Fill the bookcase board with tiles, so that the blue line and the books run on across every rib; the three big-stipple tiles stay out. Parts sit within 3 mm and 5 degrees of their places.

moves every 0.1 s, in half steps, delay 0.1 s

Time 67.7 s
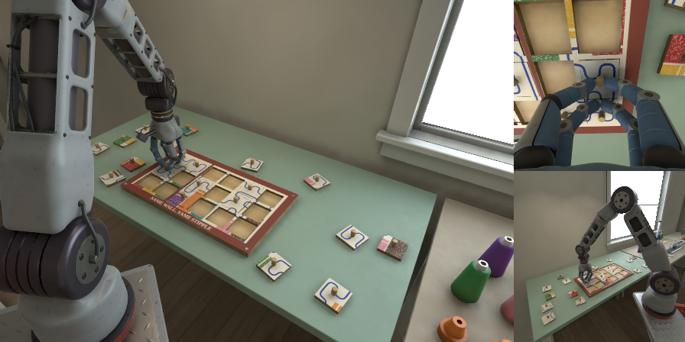C537 R435642454500600500417500556012t518487646i518516646m482509646r482493646e427512388

R499476501t500496500i500504500
R491476508500494500500i500500501m500504500r500495500
R481482518500484500500i500498500
R463488534500468500500
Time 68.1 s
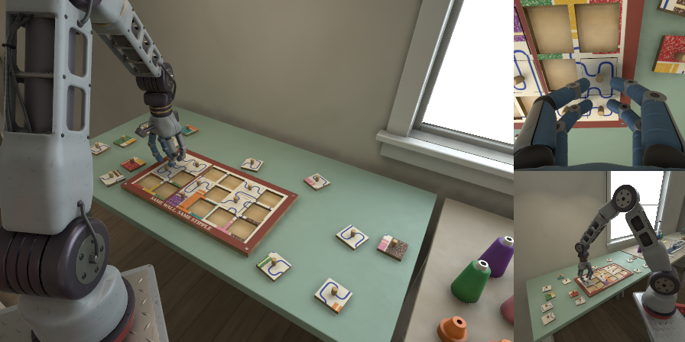C537 R434638455500600500417500555026t518480647i518522647m482519646r482481647e426511386

R447492549500454500500i500498500
R428496567500440500500
R416500578500428500500i500499500
R406502584499420501500
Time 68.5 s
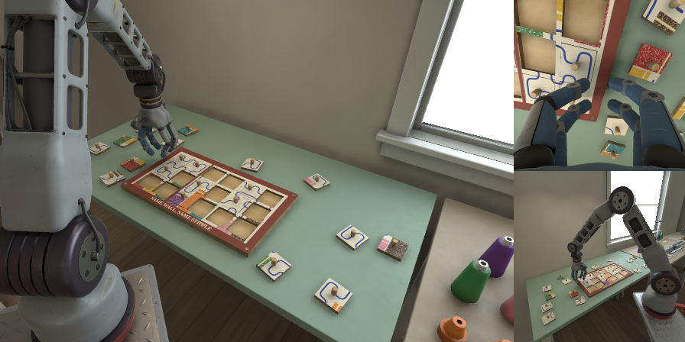C537 R424636464501600500404501527024t518480647i518520647m482520646r482480647e422513390

R402500586500418503500
R399500585501416501500
R399500583501416501500
R404502579501420501500
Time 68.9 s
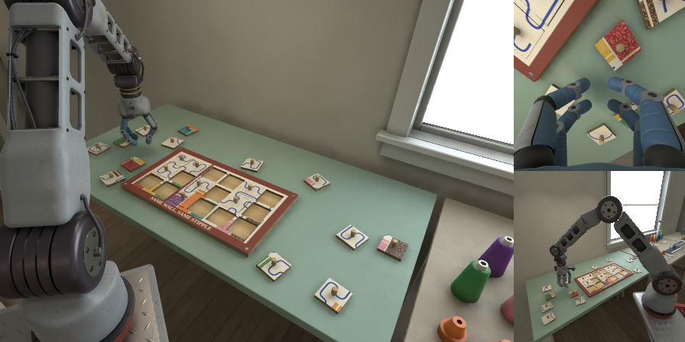C537 R404635481500600500405500470024t518480647i518520647m482520646r482480647e412522402

R413502570501426501500
R427504557501436501500
R443506545500450500500
R464512528500468500500
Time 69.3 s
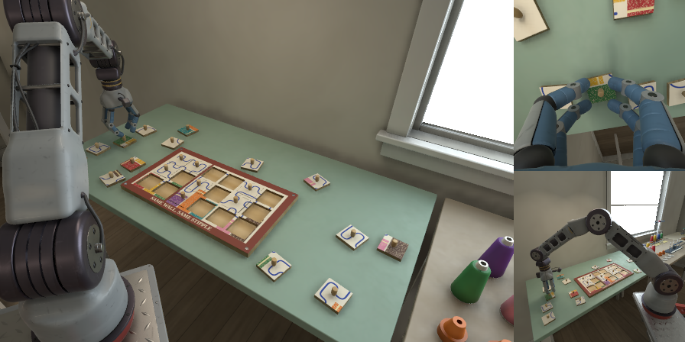C537 R385636495500600500433500426024t518480647i518520647m482520646r482480647e403534412

R480516516501484501500
R494510505501494501500
hold
R500500500
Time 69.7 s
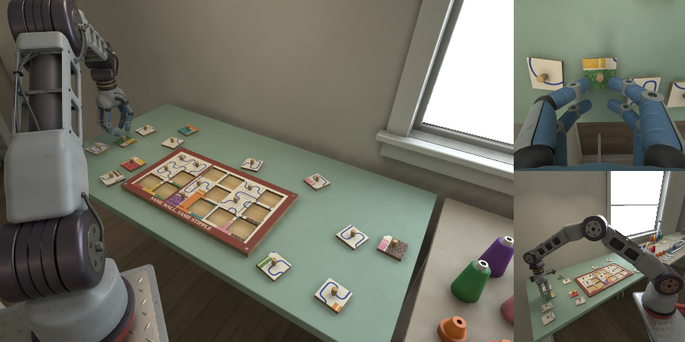C537 R380638500500600500445500416024t518480647i518520647m482520646r482480647e401538415

R500500500500500500500
R500504500t500502500i500498500m500499500r500502500
R500516500t500505500i500495500m500495500r500505500
R499528499500498500500i500495500
R499528499t500505500i500495500r500505500
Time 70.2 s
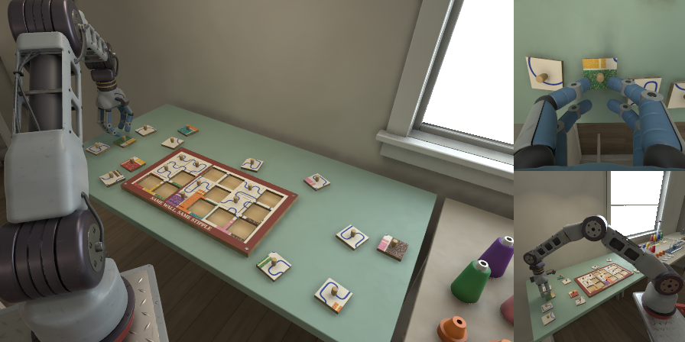C537 R380639500500600500446500416020t518482647i518518647m482519646r482481647e400539415

R499520499t500505500i500495500m500495500r500505500
Rt500505500i500495500m500495500r500505500
Rt500505500i500495500r500505500
Rt501500500i500500499m500495500r500505500
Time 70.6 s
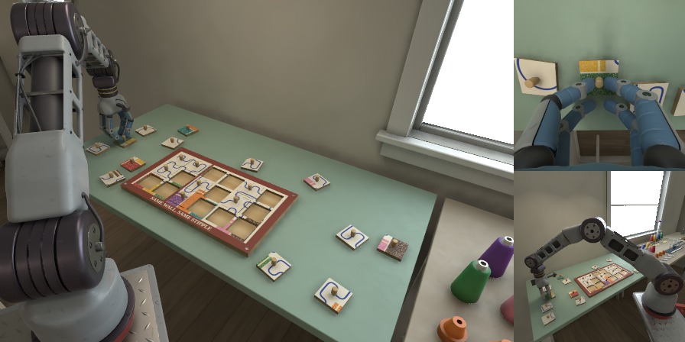C537 R380644499500600500446500416009t518488647i518513647m482513647r482487647e400540416

Ri500500499m500495500r500505500
Rt500499499m500495500r500505500
Rm500495500r500505500
Rt500506498i500493497m500494497r500506497
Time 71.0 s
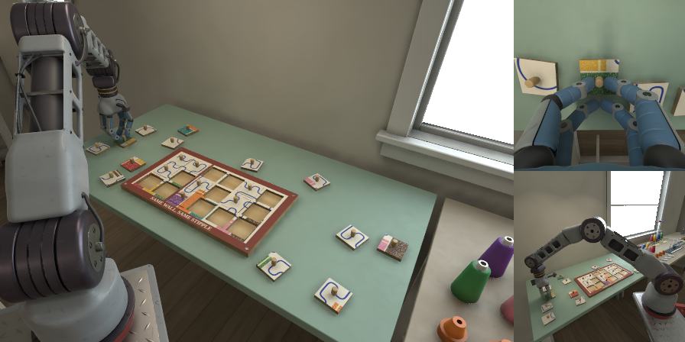C537 R380644499500600500446500416010t519487647i518514647m482508647r482493647e400540416

Rt500512496i500485494m500488493r500513493
Rt500513495i500482493m500485491r500516491
Rt500512495i500483493m500485492
Ri500482493r500516492
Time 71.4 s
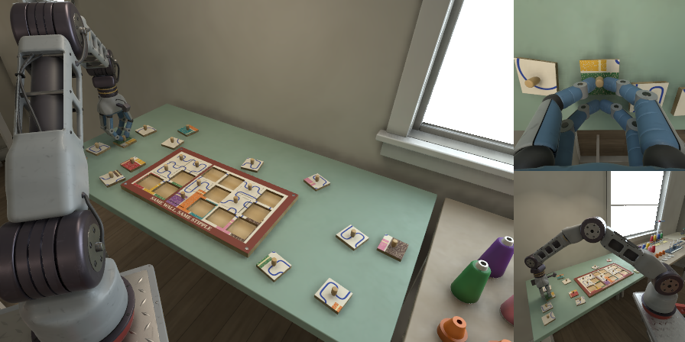C537 R380644499500600500446500416006t518490646i518512646m482506645r482495646e400540416

Rt500512494i500482492m500485492
R500498500t500513494m500484492r500516491
R500486500i500481491r500517491
R501470499500502500500
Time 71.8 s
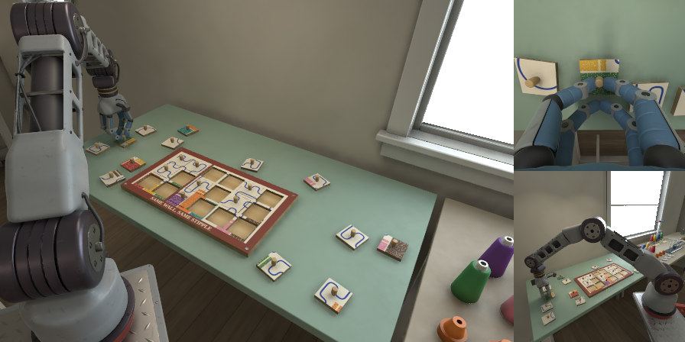C537 R380644499500600500446500416006t518490646i518512646m482506645r482495646e400540416

R506456495500508500500m500483491
R512452489500518500500
R523458478500534500500
R537470466501550499500
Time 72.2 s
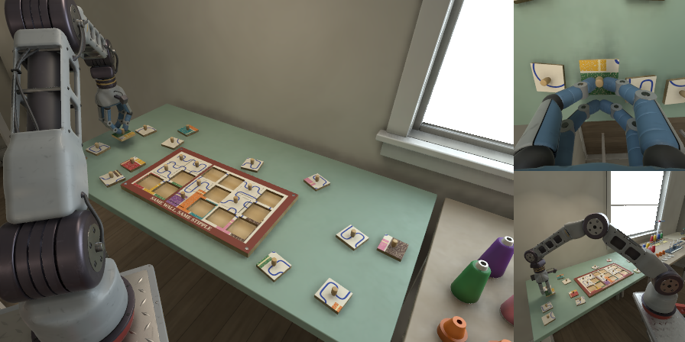C537 R382635498500600501439500421006t518490646i518512646m482506645r482495646e401536413

R548486452503568500500
R557494444504582499500
R563498436503590497500
R566500430503594497500
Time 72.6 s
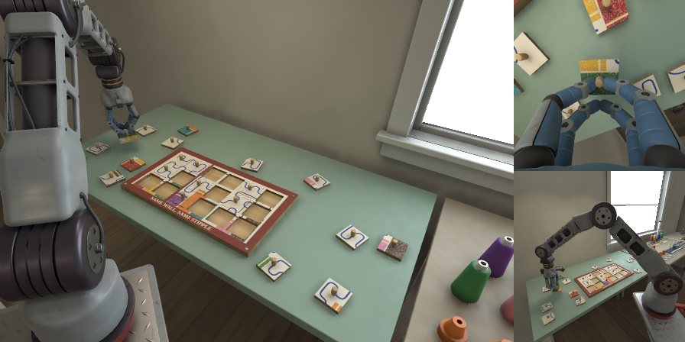C537 R392632488501600503408502460006t518490646i518512646m482506645r482495646e406526405

R569500428503594497500
R568500426500596497500
R568500423500596497500
R567500422502596496500
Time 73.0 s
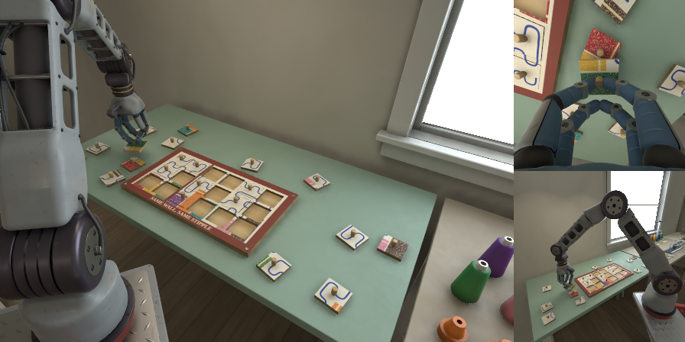C537 R406632473504600502404503526006t518490646i518512646m482506645r482495646e412517395

R565498417500596494500
R564498419499596496500
R561498416499596496500
R560498414499596496500
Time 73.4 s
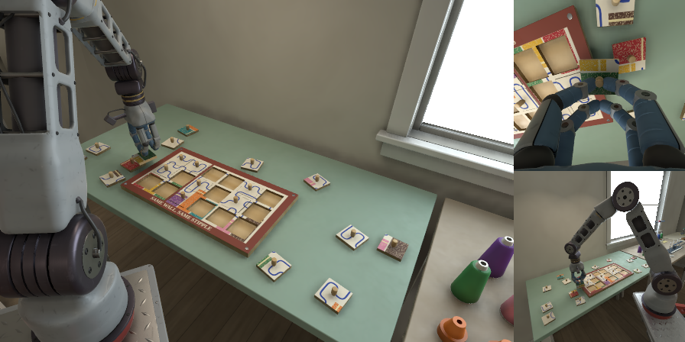C537 R420632456507600499442505581006t518490646i518512646m482506645r482495646e417510385

R557500414496594496500
R555500416496594496500
R551500417496592496500
R547498421497586497500
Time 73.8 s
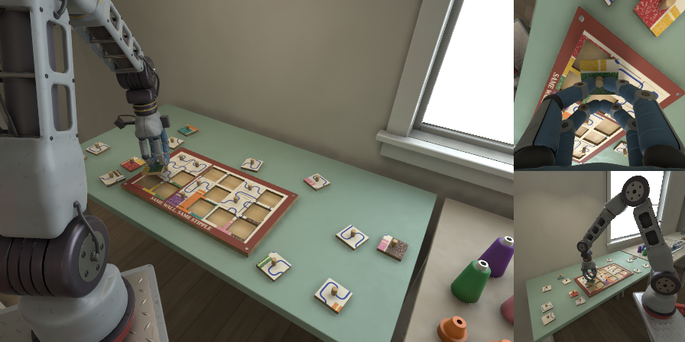C537 R432632439507599493505507600006t518490646i518512646m482506645r482495646e422505376

R536502436496572498500
R529508452497556500500
R518514470497536500500
R511516482499520499500
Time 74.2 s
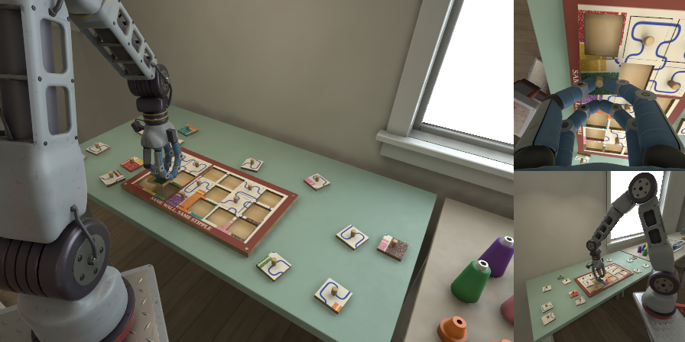C537 R439633426503599488550509586006t518490646i518512646m482506645r482495646e426503369

R503512494499508499500
R500506497
hold
hold
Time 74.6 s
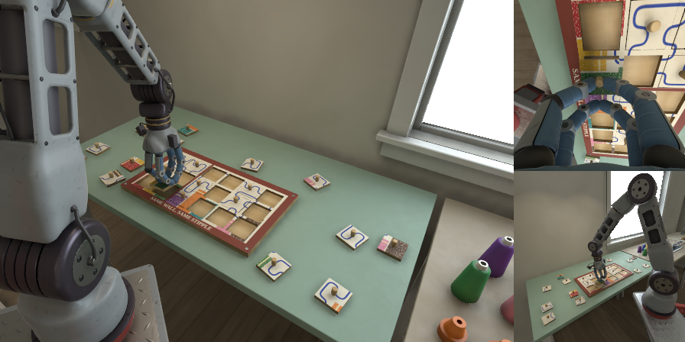C537 R440635425502599488555509583006t518490646i518512646m482506645r482495646e427503370

R501510501
R501520501
R501524501
R501516501
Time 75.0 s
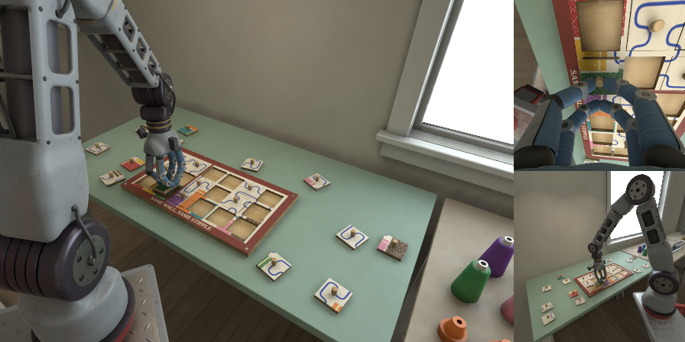C537 R440638425503599487555509583006t518490646i518512646m482506645r482495646e427504371

R500510503
R500506503503500500500
R500508500510500502500
R502510496517500503500
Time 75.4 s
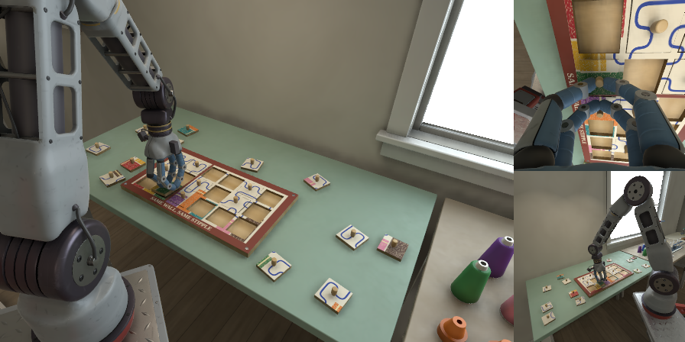C537 R440640425502599489555508583006t518490646i518512646m482506645r482495646e427505373

R502512493517500503500
R500510494514500503500
R500506497
hold
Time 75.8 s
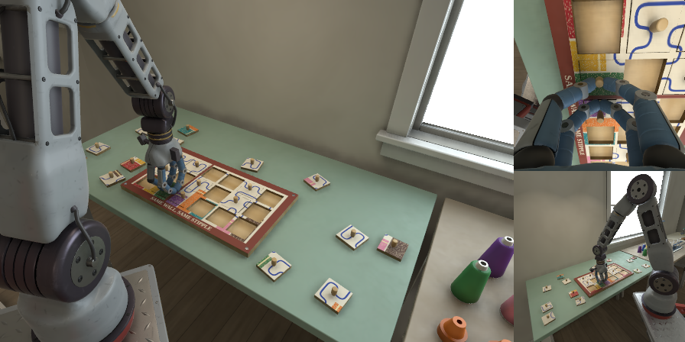C537 R440642424500600499555501583006t518490646i518512646m482506645r482495646e428503370

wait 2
Rt500507497i500490496m500491496r500509496
R500498500t500501500i500499500m500499500r500501500
Rt500499500i500501500m500501500r500499500
hold
Rt500499499i500500499m500501499r500499499
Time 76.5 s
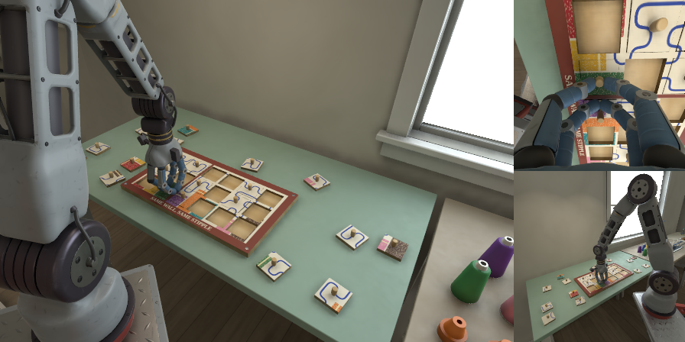C537 R440642424500600500555500583009t518488647i518513647m482507646r482494646e428503370

Ri500501499
R500496500t500495500i500505500m500505500r500495500
R500492500t500491500i500509500m500511501r500488501
R500484500t500493500i500507500
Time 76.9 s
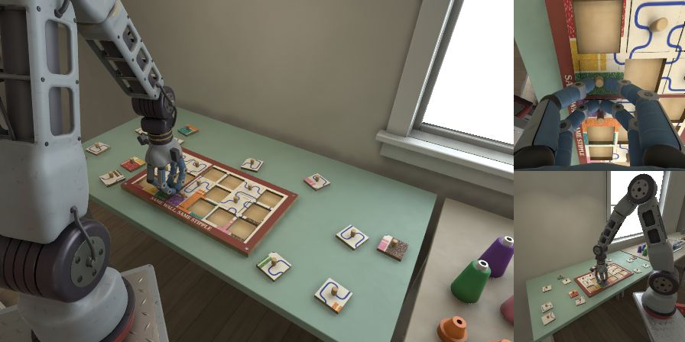C537 R440642424500600499555501583012t518487646i518515646m482509645r482492646e428503369

R499478501t500497500i500504500m500508501
R493476504i500500501r500496500
R485482514500502500500i500499500
R472488529i500499500
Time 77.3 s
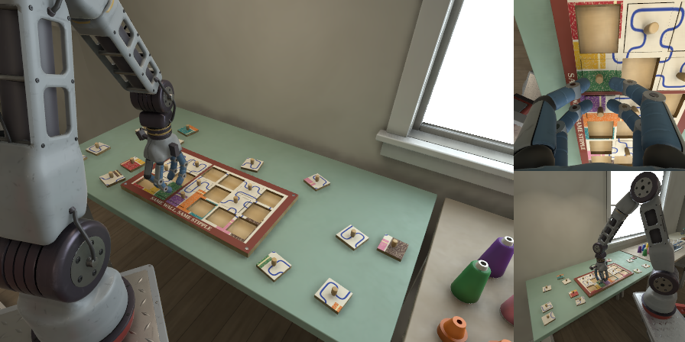C537 R440638425500600500555500583025t518480646i518521646m482519646r482481647e427502366

R459492544500504500500
R443496559500504500500
R432500568500506500500
R425502575500506500500
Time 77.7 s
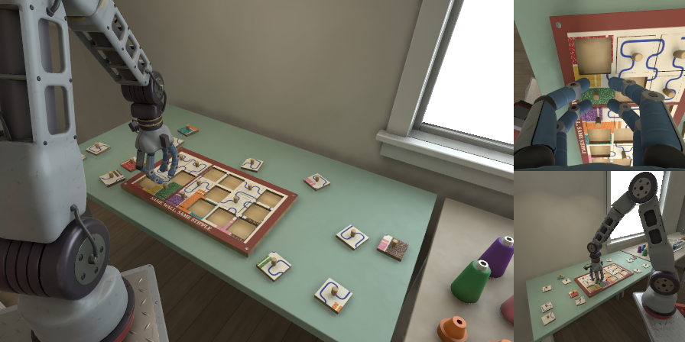C537 R432636433500600500557500582024t518480646i518520646m482519647r482480647e424503370

R424500576501506501500
R425500575501506501500
R429500571501506501500
R441504560
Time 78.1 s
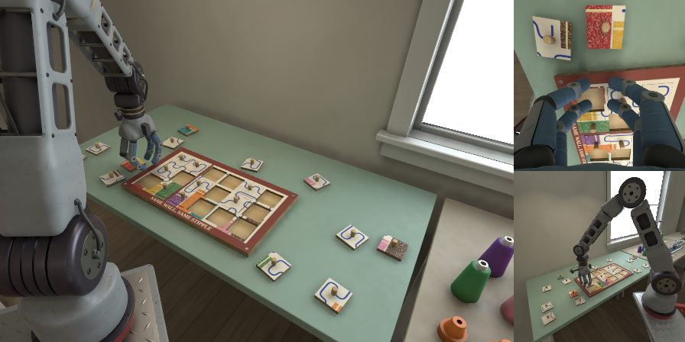C537 R416636448500600499561500579024t518480646i518520646m482519647r482480647e418508380

R454506545500504500500
R472512529
R485514516
R496512507
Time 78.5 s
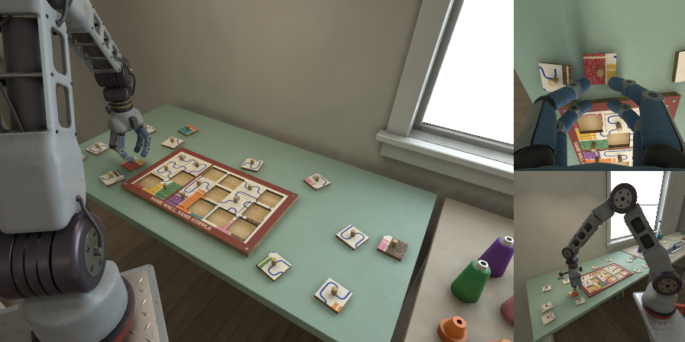C537 R406637458500600499563500578024t518480646i518520646m482519647r482480647e414512388

R497504503
hold
hold
R501514499t500501500i500499500m500498500r500502500
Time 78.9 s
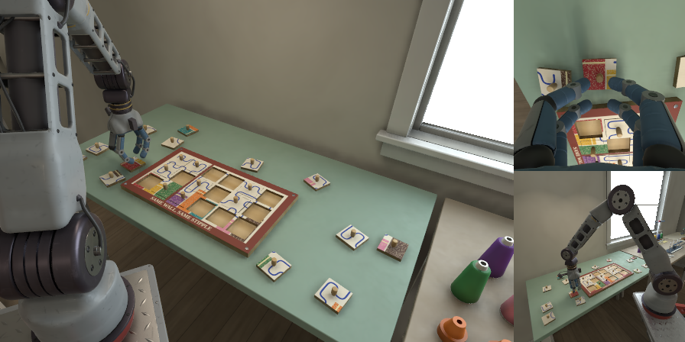C537 R405638459500600499563500578024t518480646i518520646m482519647r482480647e413513389

R501526499503500500500t500505500i500495500m500495500r500505500
R500528500
R500520500t500504500i500495500m500495500r500505500
R500512500t500505500i500495500m500495500r500505500
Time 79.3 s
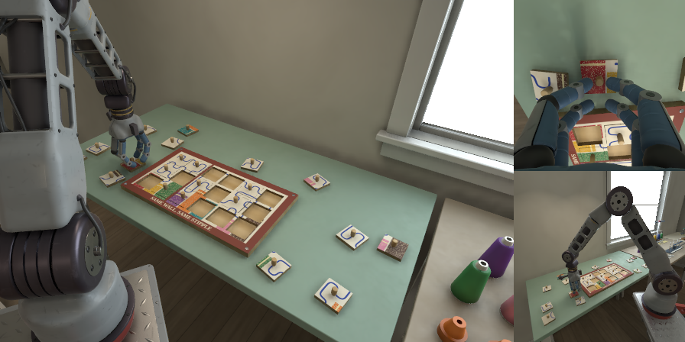C537 R405643459500600501563499578016t518485646i518517646m482515647r482484647e413514391

Ri500495500m500495500r500505500
Rt500504500i500495500m500495500r500505500
Rt500499500i500500499m500495500r500505500
Ri500501500m500495500r500505500
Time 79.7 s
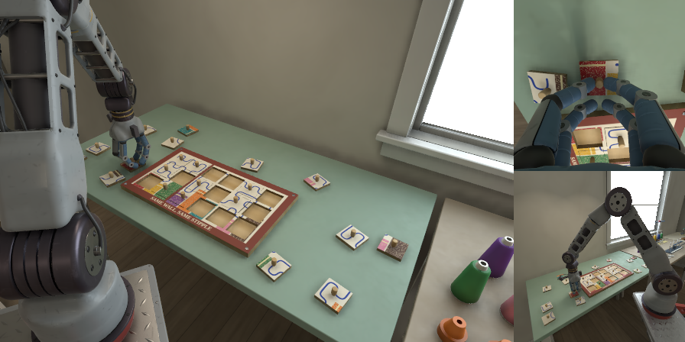C537 R405644459500600501563499578009t518488647i518513647m482510647r482490647e413515392

Rm500495500r500505500
Rt500505498i500494498m500496498r500504498
Rt500510496i500486495m500489494r500511494
Rt500515494i500479491m500482490r500518490
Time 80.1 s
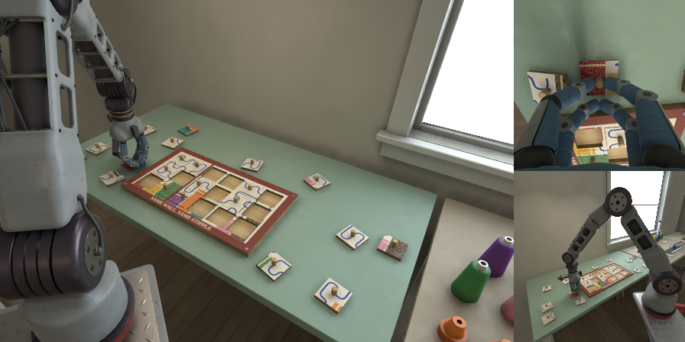C537 R405644459500600501563499578009t518488646i518513646m482506647r482493647e413515392

Ri500480491
Rm500483491r500517491
hold
R500498500
R500486500
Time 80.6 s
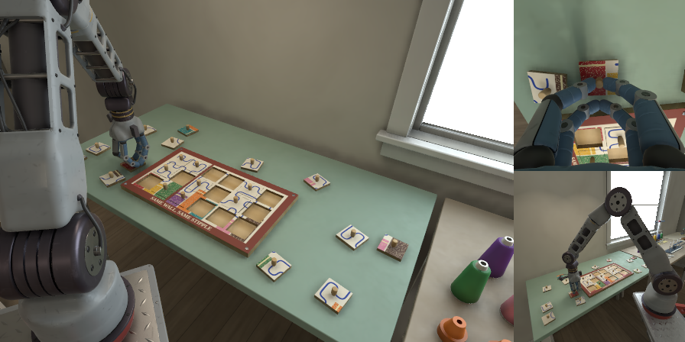C537 R405644459500600501563499578006t518489646i518512646m482505646r482495646e413515392

R500470500
R502456496500506500500
R505452490497514500500
R511458479497528500500
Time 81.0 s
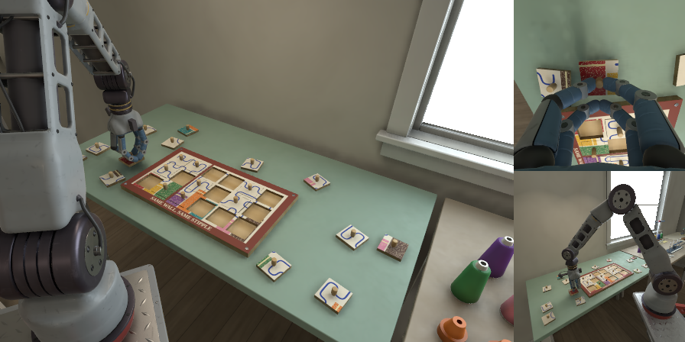C537 R405637458500600501565499576006t518489646i518512646m482505646r482495646e414512388

R517472471496544501500
R521486461494558500500
R524496456493568501500
R526498451493574501500
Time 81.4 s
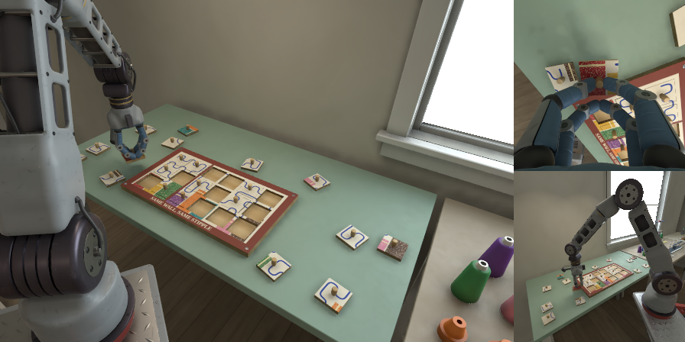C537 R409632452499600498586502550006t518489646i518512646m482505646r482495646e415509382

R526498451494578503500
R526500451494578503500
R527500453494578503500
R526500457496576504500
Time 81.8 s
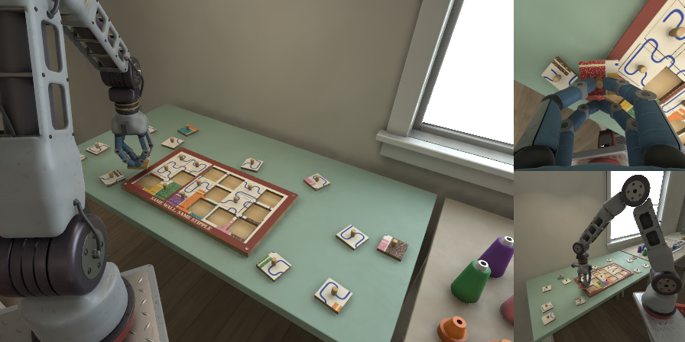C537 R414632442495600495600505498006t518489646i518512646m482505646r482495646e419506376

R524500461496572504500
R521502467497560503500
R518506475500546503500
R510512485500530503500
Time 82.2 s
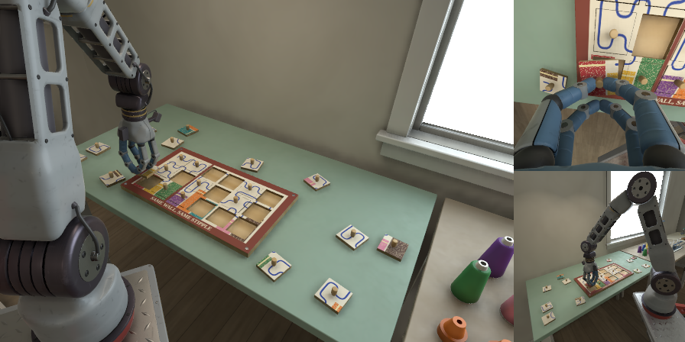C537 R419632434490599496587507452006t518489646i518512646m482505646r482495646e422503370

R506518492499516501500
R503514497
hold
R500500500500500500500
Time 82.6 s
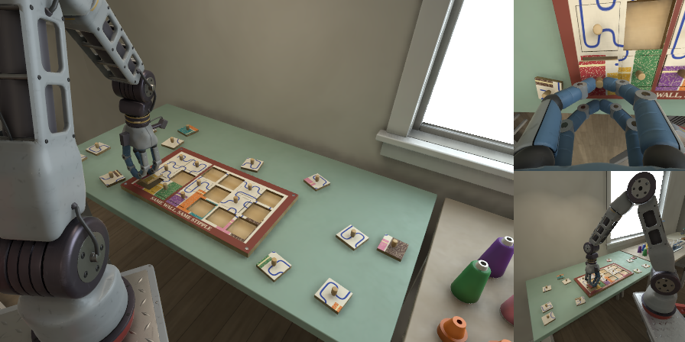C537 R420635433489599497582508443006t518489646i518512646m482505646r482495646e423503370

hold
R500502500
R500510500
R499520499
R500522500
R500518500
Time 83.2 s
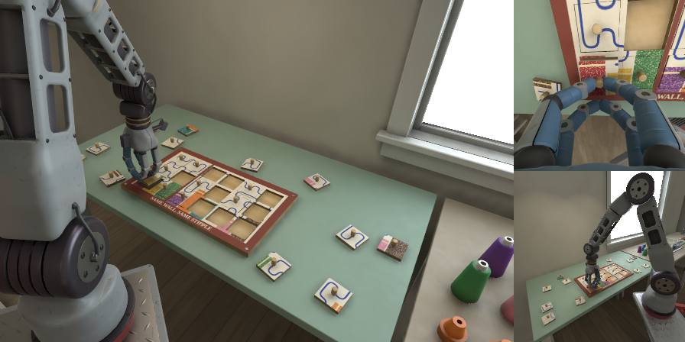C537 R420637433489599497582508443006t518489646i518512646m482505646r482495646e423504372

R501510501
R503506500501500499500
R501506501503500492500
R494510500503500486500
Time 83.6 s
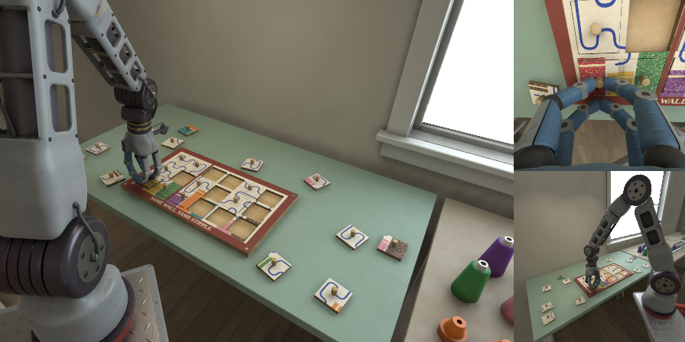C537 R420640433489599498582508443006t518489646i518512646m482505646r482495646e423505374

R493512498503500483500
R493510498502502485500
R496506498502500490500
hold
